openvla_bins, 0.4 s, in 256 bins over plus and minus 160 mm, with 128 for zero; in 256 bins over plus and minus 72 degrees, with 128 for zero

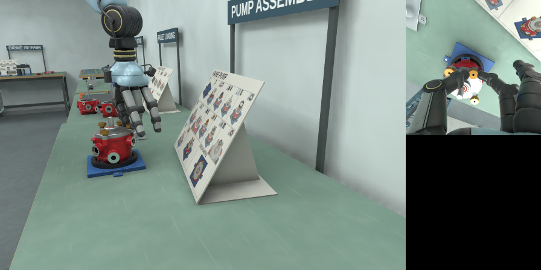R -217 -41 891, -1 95 32, 71 23 -67, 16, tips 0 -21 175, 30 94 176, 0 19 177, -30 103 173. Base. Camera 338, -2 -96 -28

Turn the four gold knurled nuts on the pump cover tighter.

128 128 128 129 149 134 2 128 128 128 128 128 128 128 128 128 128 128 128 128 128 128
